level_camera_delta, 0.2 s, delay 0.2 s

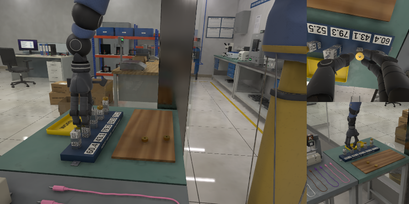R -242 281 641, 0 100 -1, 2 -1 -100, 20, tips 0 -21 177, 15 22 179, -15 21 179. Base. Camera 373, 1 31 95, 100 -3 0

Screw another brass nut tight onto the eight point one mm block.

R500500501500501500490t500509498i500496498m500492498 B500500500
